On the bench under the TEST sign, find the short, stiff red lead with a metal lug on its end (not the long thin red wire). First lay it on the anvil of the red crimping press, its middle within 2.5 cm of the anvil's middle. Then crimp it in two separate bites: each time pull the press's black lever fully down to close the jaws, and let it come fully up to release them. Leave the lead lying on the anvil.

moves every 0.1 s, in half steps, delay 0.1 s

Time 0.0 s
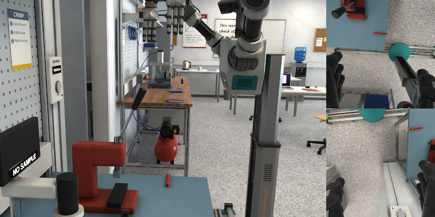C512 R486497660500600500494500400126t500425645i523574647m500574647r477574647e532455730 L514489579500600500506500600126t500576645i523426647m500426647r477426647e584456540

hold
B500503501
B500511503
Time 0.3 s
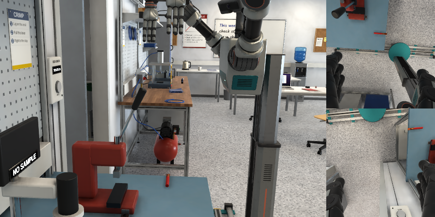C512 R486497660500600500494500400126t500425645i523574647m500574647r477574647e532455730 L514489579500600500506500600126t500576645i523426647m500426647r477426647e584456540

B500521507
B500532511
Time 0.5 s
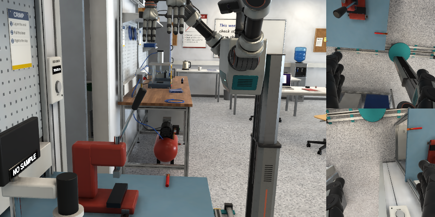C512 R486497658500600499495499400126t500425645i523574647m500574647r477574647e532455728 L514489577500600499506501600126t500576645i523426647m500426647r477426647e584456538

B500542514
B500550516
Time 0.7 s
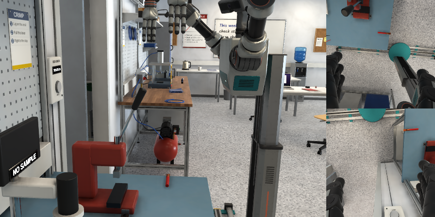C512 R486497648500600499497499400126t500425645i523574647m500574647r477574647e531455720 L516489568500600499504501600126t500576645i523426647m500426647r477426647e586456532

B501556518
B503561520
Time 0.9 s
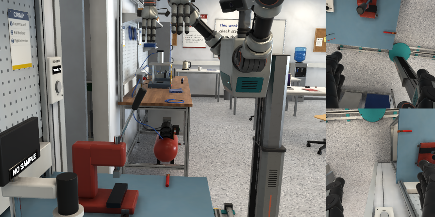C512 R486497631500600500499500400126t500425645i523574647m500574647r477574647e529455707 L518489552500600500501500600126t500576645i523426647m500426647r477426647e589456520

B504565521
B504567522
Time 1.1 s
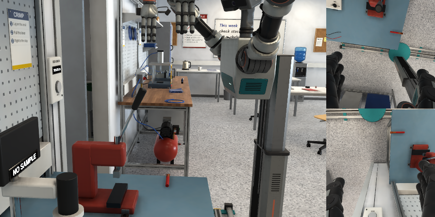C512 R486497614500600500502500400126t500425645i523574647m500574647r477574647e527455692 L520489535500600500498500600126t500576645i523426647m500426647r477426647e592456506

B505566522
B507564521
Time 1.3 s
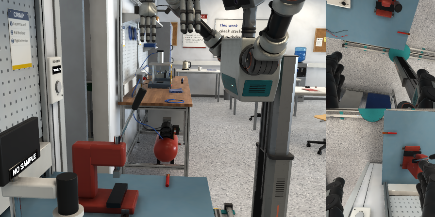C512 R486497595500600500506500400126t500425645i523574647m500574647r477574647e524455674 L523489518500600500495500600126t500576645i523426647m500426647r477426647e596456491

B507560520
B507555518
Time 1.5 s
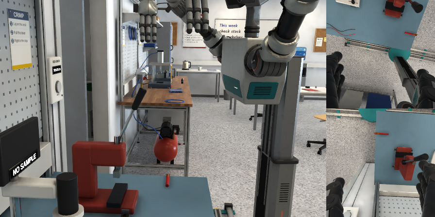C512 R486497576500600500509500400126t500425645i523574647m500574647r477574647e522455657 L526490500500600500491500600126t500576645i523426647m500426647r477426647e599456476

B507547516
B506539513
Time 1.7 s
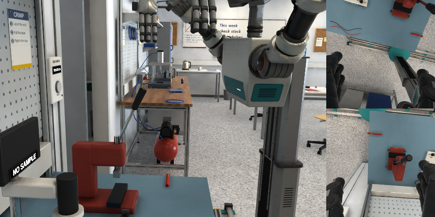C512 R487497560500600500511500401126t500425645i523574647m500574647r477574647e520455642 L528490486500600500489500599126t500576645i523426647m500426647r477426647e603456463

B506530510
B504520507
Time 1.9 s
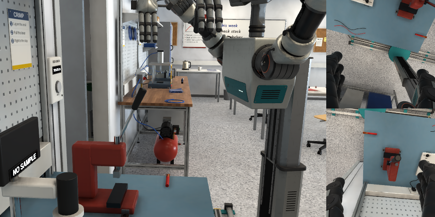C512 R487497552500600500513500401126t500425645i523574647m500574647r477574647e519455631 L529490478500600500487500599126t500576645i523426647m500426647r477426647e605456454

B501510503
hold
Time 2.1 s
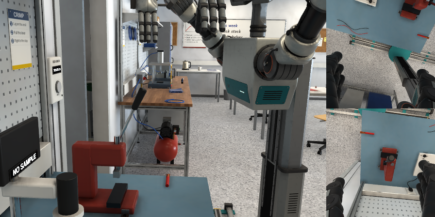C512 R487497545500600500514500401126t500425645i523574647m500574647r477574647e518455625 L530490471500600500486500599126t500576645i523426647m500426647r477426647e606456449

hold
hold
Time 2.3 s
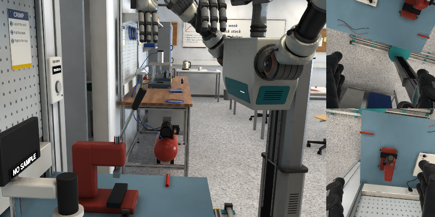C512 R487497545500600500514500401126t500425645i523574647m500574647r477574647e518455624 L531490472500600500486500599126t500576645i523426647m500426647r477426647e606456448

hold
hold
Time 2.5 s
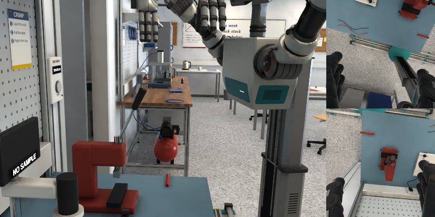C512 R487497547500600500514500401126t500425645i523574647m500574647r477574647e518455624 L530489474500600500486500599126t500576645i523426647m500426647r477426647e606456449

hold
hold
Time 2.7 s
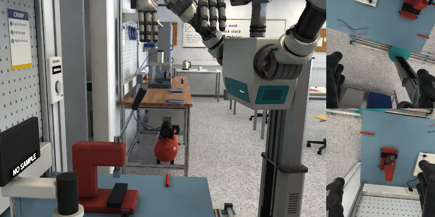C512 R487497546500600500514500401126t500425645i523574647m500574647r477574647e518455624 L530489472500600500486500599126t500576645i523426647m500426647r477426647e606456449

hold
hold
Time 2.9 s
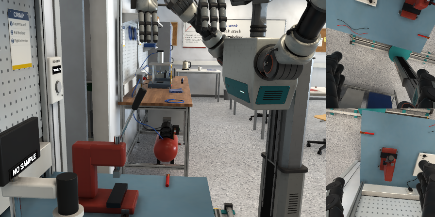C512 R487497545500600500514500401126t500425645i523574647m500574647r477574647e518455624 L530490472500600500486500599126t500576645i523426647m500426647r477426647e606456449

hold
E494512
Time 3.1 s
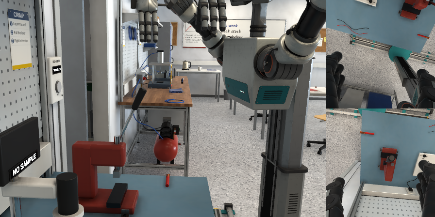C512 R487497546500600500514500401126t500425645i523574647m500574647r477574647e518455624 L530489473500600500486500599126t500576645i523426647m500426647r477426647e606456449

E480539
E463571
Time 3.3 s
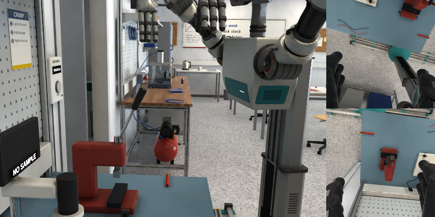C512 R487497546500600500514500401126t500425645i523574647m500574647r477574647e518455624 L530489473500600500486500599126t500576645i523426647m500426647r477426647e606456449

E450596
E447602
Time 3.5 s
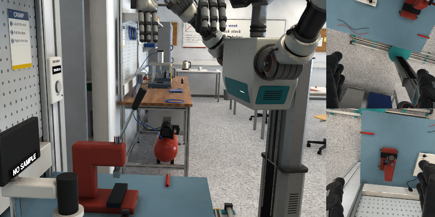C512 R487497546500600500514500401126t500425645i523574647m500574647r477574647e518455624 L530489472500600500486500599126t500576645i523426647m500426647r477426647e606456449

E455588
E471556
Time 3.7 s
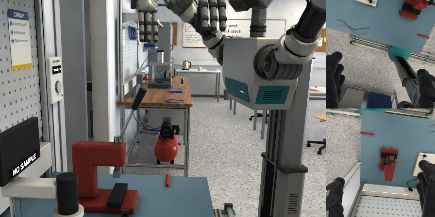C512 R487497546500600500514500401126t500425645i523574647m500574647r477574647e518455624 L530489472500600500486500599126t500576645i523426647m500426647r477426647e606456449

hold
hold
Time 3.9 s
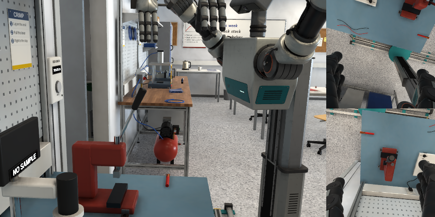C512 R487497546500600500514500401126t500425645i523574647m500574647r477574647e518455624 L530489473500600500486500599126t500576645i523426647m500426647r477426647e606456449

hold
hold
